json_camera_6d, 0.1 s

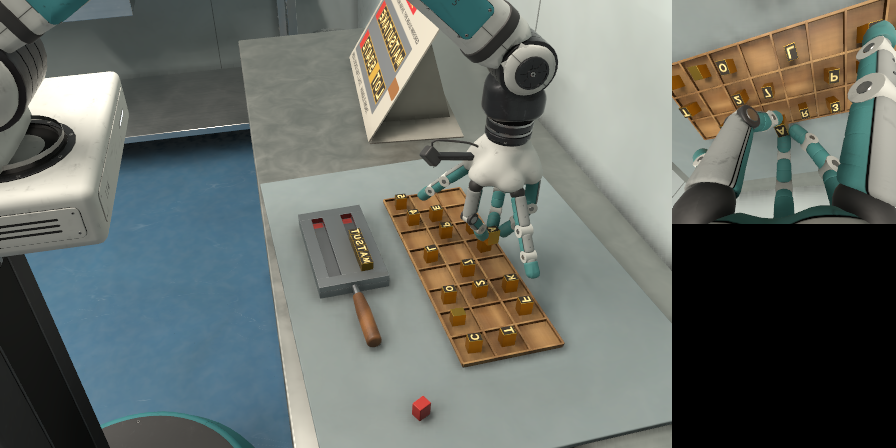R 225 5 918, 1 80 60, 83 -34 45, 16, tips 0 -17 146, 109 -35 133, 8 12 146, -10 14 147, -106 -34 135. Base. Camera 656, -4 -79 -61
{"arm": {"position": [0.225, 0.005, 0.918], "rotation": [-0.561, -0.490, 0.667, 0.828, -0.338, 0.447], "gripper": 0.016, "thumb": [0.000, -0.017, 0.146], "index": [0.109, -0.035, 0.133], "middle": [0.008, 0.012, 0.146], "ring": [-0.010, 0.014, 0.147], "little": [-0.106, -0.034, 0.135]}, "base": [0.000, 0.000, 0.000]}

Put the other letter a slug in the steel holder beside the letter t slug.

{"arm": {"position": [0.186, -0.008, 0.924], "rotation": [-0.546, -0.496, 0.675, 0.838, -0.329, 0.436], "gripper": 0.013, "thumb": [0.000, -0.015, 0.146], "index": [0.110, -0.036, 0.131], "middle": [0.008, 0.011, 0.146], "ring": [-0.008, 0.012, 0.147], "little": [-0.110, -0.036, 0.131]}, "base": [0.000, 0.000, 0.000]}
